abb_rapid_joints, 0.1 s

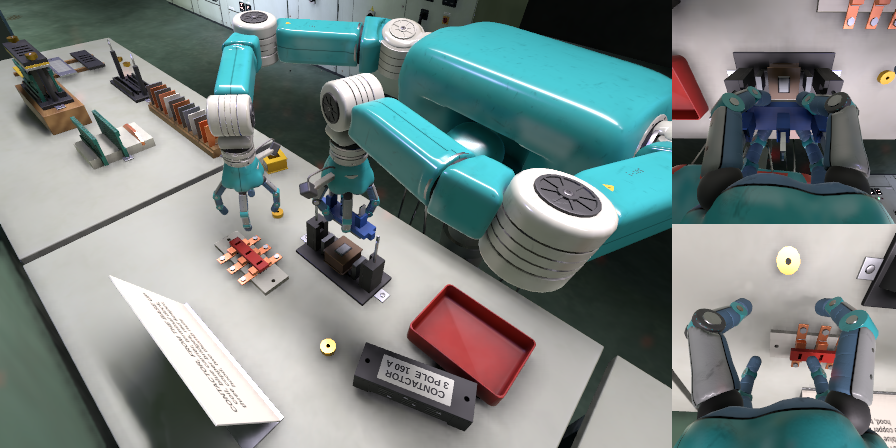R joints 75 63 -72 105 90 -85 0, 454 -263 69, -1 -1 -100, 53 85 -1, 88, tips 0 -51 123, 50 0 123, 0 51 123, -51 0 123. L joints 97 14 -70 90 -86 93 58, 356 -69 143, 0 0 -100, 80 -60 0, 42, tips 0 27 123, 28 0 123, 0 -29 123, -29 0 123. Torso joints 456. Base. Camera 670 289 588, -45 -55 -70, -79 61 3
T_ROB_R: MoveAbsJ [75.2,62.6,-72.4,104.9,90.2,-84.7,-0.3], vmax, fine, tool0;
T_ROB_R: g_MoveTo 88.5;
T_ROB_R: Set_thumb [0.0,-50.9,123.0];
T_ROB_R: Set_index [50.2,0.0,123.3];
T_ROB_R: Set_middle [0.0,50.9,123.2];
T_ROB_R: Set_ring [-51.2,0.0,123.3];
T_ROB_L: MoveAbsJ [97.0,14.1,-69.9,90.0,-85.6,92.9,58.3], vmax, fine, tool0;
T_ROB_L: g_MoveTo 42.3;
T_ROB_L: Set_thumb [0.0,27.0,123.0];
T_ROB_L: Set_index [27.7,0.0,122.8];
T_ROB_L: Set_middle [0.0,-28.7,123.0];
T_ROB_L: Set_ring [-29.3,0.0,122.6];
Set_torso [456.3];
Set_base [0.0,0.0,0.0];

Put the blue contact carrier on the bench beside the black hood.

T_ROB_R: MoveAbsJ [71.6,74.3,-71.7,115.4,90.9,-82.3,-8.1], vmax, fine, tool0;
T_ROB_R: g_MoveTo 88.6;
T_ROB_R: Set_thumb [0.0,-51.5,123.0];
T_ROB_R: Set_index [50.7,0.0,123.4];
T_ROB_R: Set_middle [0.0,50.3,123.3];
T_ROB_R: Set_ring [-50.9,0.0,123.5];
T_ROB_L: MoveAbsJ [102.9,17.7,-67.1,88.2,-78.9,96.0,55.8], vmax, fine, tool0;
T_ROB_L: g_MoveTo 27.5;
T_ROB_L: Set_thumb [0.0,13.1,117.9];
T_ROB_L: Set_index [8.8,0.0,115.3];
T_ROB_L: Set_middle [0.0,-9.5,115.9];
T_ROB_L: Set_ring [-10.4,0.0,115.2];
